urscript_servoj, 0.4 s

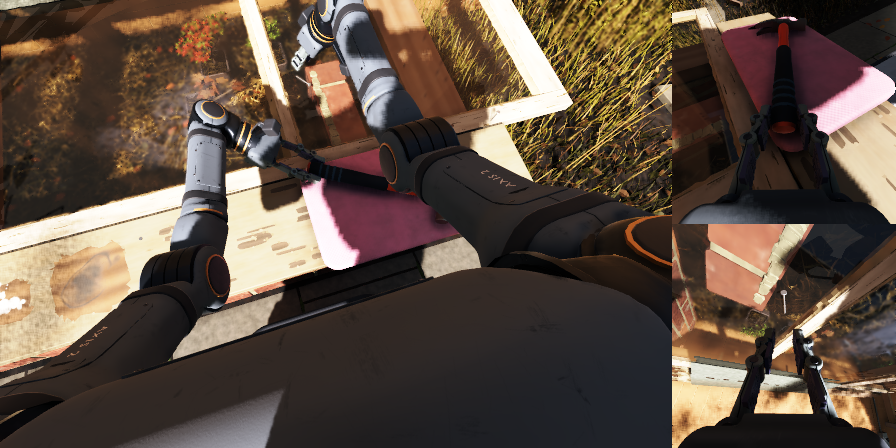R joints 52 -2 48 12 -66 -31, 768 -141 505, 53 24 -81, -49 87 -7, 24. L joints 35 -14 52 46 -102 71, 496 -87 445, -35 -78 -52, -87 47 -11, 34. Torso joints 309. Camera 111 -18 1019, 38 -12 -92, -30 -95 0
servoj([0.9006, -0.0408, 0.8346, 0.2182, -1.1583, -0.5457]) # right
rq_move(198) # right
servoj([0.6038, -0.2452, 0.9042, 0.7978, -1.7784, 1.2456]) # left
rq_move(174) # left
set_torso([0.309])

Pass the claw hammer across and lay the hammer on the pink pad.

servoj([0.6030, -0.2488, 0.8983, 0.7977, -1.7739, 1.2440]) # left
rq_move(140) # left
